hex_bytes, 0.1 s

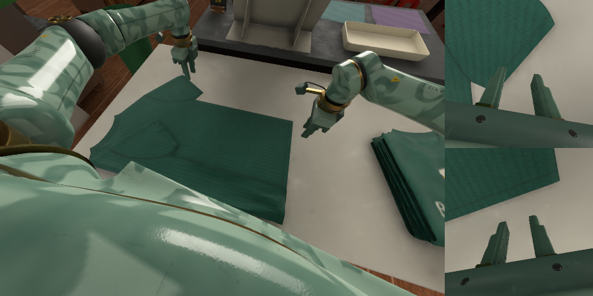R 287 428 277, 0 100 -2, 39 1 92, 30. L -138 429 567, 1 100 0, 38 -1 92, 37. Base. Head 24 64. Camera 488, 0 90 44, 100 0 0

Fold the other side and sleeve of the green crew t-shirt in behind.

86C8538167EE8087C5BA688B7FC80580F7FA7C2B1D800800800800800
